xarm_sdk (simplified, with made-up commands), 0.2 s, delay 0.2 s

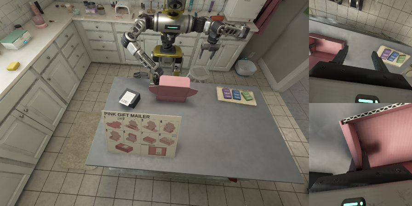R 479 -91 880, 2 0 -100, 3 100 0, 9. L 328 248 1131, 0 0 -100, 0 100 0, 70. Base. Camera 1146 -100 1715, -56 -1 -83, -5 100 3
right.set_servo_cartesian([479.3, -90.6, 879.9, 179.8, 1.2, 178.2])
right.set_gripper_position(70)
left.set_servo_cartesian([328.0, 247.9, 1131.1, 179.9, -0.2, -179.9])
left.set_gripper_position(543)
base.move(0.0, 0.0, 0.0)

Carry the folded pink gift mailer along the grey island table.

right.set_servo_cartesian([479.5, -90.6, 879.9, 179.8, 1.1, 178.2])
right.set_gripper_position(232)
left.set_servo_cartesian([330.8, 254.6, 1129.3, 179.9, -0.1, -179.9])
